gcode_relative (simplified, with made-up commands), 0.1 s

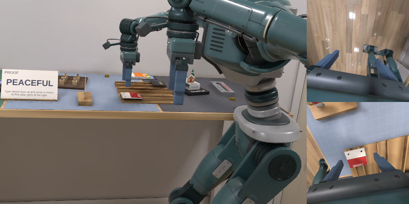R 391 -300 897, 0 0 -100, 14 -99 0, 91. L 276 366 1044, 0 0 -100, 0 -100 0, 110. Base. Camera 379 1194 1264, -6 -96 -29, -100 4 8

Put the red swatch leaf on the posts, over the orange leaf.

T1 G91 G1 X-0.1 Y2.3 Z-1.2
